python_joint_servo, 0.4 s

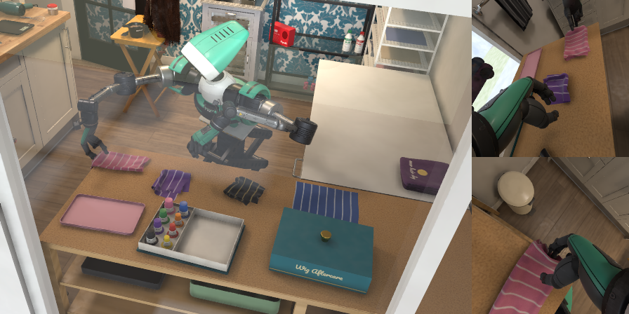R joints 111 27 -77 55 84 -101 93, 682 -159 828, -26 56 -79, 34 -71 -61, 42, tips 15 18 125, 24 76 126, 6 75 125, -10 40 66, -21 39 60. L joints 126 81 -81 126 97 -73 17, 491 228 920, 0 0 -100, -86 51 0, 19, tips 15 -30 124, 23 -63 125, 6 -64 125, -10 -40 66, -21 -39 59. Torso joints 88. Base. Camera 1626 1178 1993, -67 -46 -59, -60 79 7
right.servo_j([1.940, 0.464, -1.348, 0.966, 1.461, -1.754, 1.625])
right.gripper.move(0.042)
right.move_thumb(0.015, 0.018, 0.125)
right.move_index(0.024, 0.076, 0.126)
right.move_middle(0.006, 0.075, 0.125)
right.move_ring(-0.010, 0.040, 0.066)
right.move_little(-0.021, 0.039, 0.060)
left.servo_j([2.203, 1.410, -1.408, 2.194, 1.688, -1.270, 0.296])
left.gripper.move(0.019)
left.move_thumb(0.015, -0.030, 0.124)
left.move_index(0.023, -0.063, 0.125)
left.move_middle(0.006, -0.064, 0.125)
left.move_ring(-0.010, -0.040, 0.066)
left.move_little(-0.021, -0.039, 0.059)
torso.move(0.088)
base.move(0.000, 0.000, 0.000)

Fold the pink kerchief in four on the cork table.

right.servo_j([1.951, 0.464, -1.350, 0.979, 1.451, -1.766, 1.637])
right.move_index(0.024, 0.076, 0.125)
right.move_ring(-0.010, 0.041, 0.066)
left.move_index(0.024, -0.064, 0.125)
left.move_little(-0.021, -0.040, 0.059)
